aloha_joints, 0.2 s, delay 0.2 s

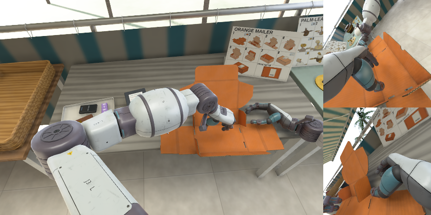R joints 33 46 -35 89 137 -25 -11, 687 -188 820, 6 98 -21, 100 -7 -6, 56, tips 21 20 153, 30 96 155, 6 96 155. L joints 88 45 -89 112 75 -49 -30, 603 34 879, 22 8 -97, 4 99 10, 68, tips 22 -15 154, 30 -101 155, 6 -105 154. Torso joints 504. Base. Camera 167 278 1590, 63 -1 -78, -7 -100 -4
[1.542, 0.781, -1.559, 1.958, 1.302, -0.861, -0.527, 0.57, 0.022, -0.015, 0.154, 0.030, -0.101, 0.155, 0.006, -0.105, 0.154, 0.572, 0.804, -0.611, 1.547, 2.389, -0.435, -0.187, 0.47, 0.021, 0.020, 0.153, 0.030, 0.096, 0.155, 0.006, 0.096, 0.155, 0.504, 0.000, 0.000, 0.000]

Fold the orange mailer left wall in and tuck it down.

[1.520, 0.774, -1.580, 1.929, 1.291, -0.816, -0.547, 0.48, 0.022, -0.019, 0.154, 0.030, -0.096, 0.155, 0.006, -0.096, 0.155, 0.571, 0.803, -0.611, 1.546, 2.390, -0.436, -0.188, 0.47, 0.021, 0.020, 0.153, 0.030, 0.096, 0.155, 0.006, 0.096, 0.154, 0.504, 0.000, 0.000, 0.000]
